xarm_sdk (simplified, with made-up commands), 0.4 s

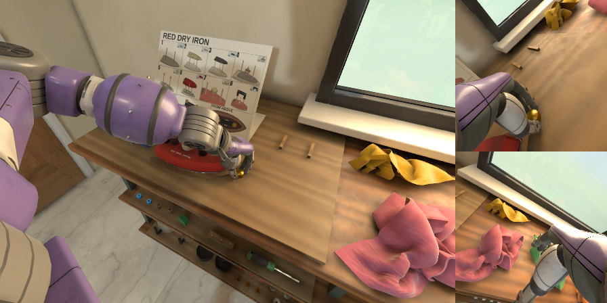R 462 -202 218, 0 0 -100, 100 0 0, 96, tips 15 -12 123, 21 106 124, 4 106 125, -13 107 122. L 481 277 28, 0 0 -100, -99 12 0, 18, tips 15 -31 125, 24 -64 125, 6 -64 126, -10 -40 64. Base. Head 41 43. Camera 175 54 458, 55 48 -68, 65 -76 0
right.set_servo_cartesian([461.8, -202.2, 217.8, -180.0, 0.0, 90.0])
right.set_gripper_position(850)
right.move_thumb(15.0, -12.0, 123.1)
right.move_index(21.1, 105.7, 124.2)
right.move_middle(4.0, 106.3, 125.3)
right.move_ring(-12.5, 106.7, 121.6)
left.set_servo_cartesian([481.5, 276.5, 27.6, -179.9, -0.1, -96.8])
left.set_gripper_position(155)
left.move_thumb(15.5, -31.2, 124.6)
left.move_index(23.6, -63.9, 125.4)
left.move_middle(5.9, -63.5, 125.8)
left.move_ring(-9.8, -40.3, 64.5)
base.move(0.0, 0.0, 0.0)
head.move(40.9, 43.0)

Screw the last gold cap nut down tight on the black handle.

right.set_servo_cartesian([462.1, -202.3, 217.8, -179.9, 0.0, 90.0])
left.set_servo_cartesian([481.6, 278.0, 37.8, -179.9, -0.1, -96.8])
left.set_gripper_position(22)
left.move_thumb(15.7, -45.3, 120.7)
left.move_index(22.6, -56.9, 123.5)
left.move_middle(5.9, -55.5, 122.8)
left.move_ring(-9.8, -40.2, 60.5)
head.move(40.8, 43.0)
